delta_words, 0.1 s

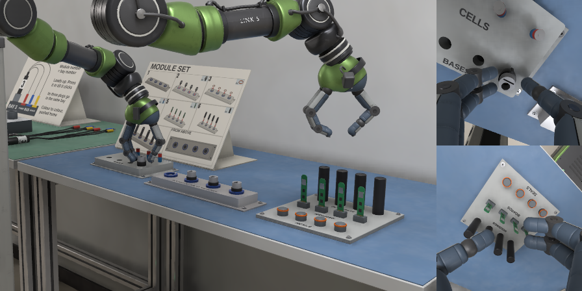R 235 205 1149, 0 100 0, -100 0 -4, 32, tips 0 -25 129, 12 24 131, -12 24 131. L -191 341 1551, 0 100 0, 96 0 -30, 29, tips 0 24 145, 12 -23 147, -12 -22 147. Base. Camera 388, 0 20 98, 100 -2 0

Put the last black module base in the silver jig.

R right 0 open 1t500500500i500501500m500501500 L right 0 close 10t500496500i500505500m500505500 B500500500
